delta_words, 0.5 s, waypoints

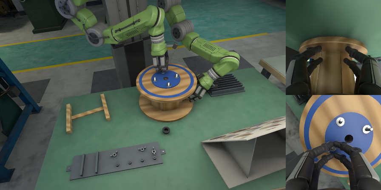R 59 473 689, 14 99 -6, -34 -1 -94, 0, tips 18 -6 146, 18 7 146, -18 8 146, -18 -6 145. L 191 616 641, -69 72 -2, 4 1 -100, 60, tips 19 38 147, 18 -38 146, -18 -38 147, -18 38 147. Base. Camera 660, -6 68 73, 100 9 0

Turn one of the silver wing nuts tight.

R right 2 down 6 near 2 tipaway 4 cw 12 tipleft 7 open 1t500502499i500497498m500497499r500501499 L left 1 down 6 away 1 tipaway 1 close 15t500499500i500505500
